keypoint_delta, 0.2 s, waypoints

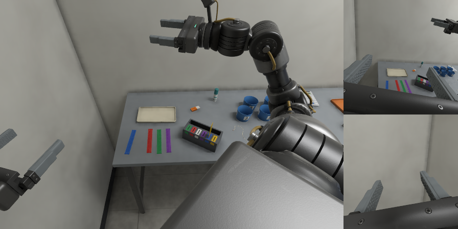R -35 197 549, -95 3 32, 31 -19 93, 76. L -289 301 228, 24 7 97, 97 0 -24, 110. Camera 780, 0 70 71, 100 0 0

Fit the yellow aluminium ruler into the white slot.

R495546505519482575510504495 L500500500
